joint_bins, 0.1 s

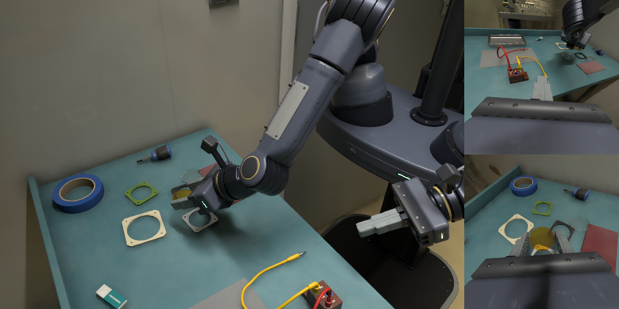R joints -39 72 -40 84 130 -50 127, 583 -228 61, 28 -77 -58, -94 -35 0, 53. L joints 14 40 1 142 138 59 -17, 428 104 104, 74 -57 -36, -59 -81 7, 0. Torso joints 502. Camera 896 296 633, -51 -60 -61, -74 67 -3

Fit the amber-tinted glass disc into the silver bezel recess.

125 134 130 126 129 125 134 117 128 128 128 128 128 128 128 0 128
